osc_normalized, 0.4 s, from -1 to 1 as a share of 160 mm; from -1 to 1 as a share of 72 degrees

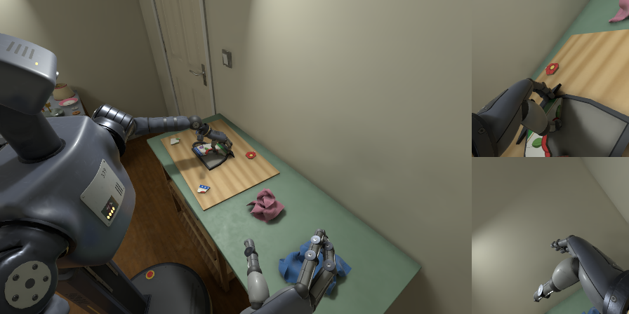R 498 -191 1255, 23 97 -5, 89 -19 41, 96, tips 15 -12 123, 21 106 124, 4 106 125, -13 107 122, -28 104 102. L 376 578 826, 8 0 -100, -99 -9 -8, 49, tips 15 -15 124, 24 -78 125, 6 -78 125, -10 -41 59, -22 -41 53. Camera 425 -370 1594, 2 76 -65, 100 -5 -3

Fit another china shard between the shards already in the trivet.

[0.000, 0.000, 0.000, 0.000, 0.000, 0.000, -1.00, 0.000, 0.000, 0.000, 0.000, 0.000, 0.000, 0.000, 0.000, 0.000, 0.000, 0.000, 0.000, 0.000, 0.000, 0.000, 0.004, 0.005, 0.038, 0.000, 0.019, -0.003, -0.07, 0.000, 0.000, 0.000, 0.000, 0.000, 0.000, 0.000, 0.000, 0.000, 0.001, 0.008, 0.033, -0.004, 0.002, 0.022]
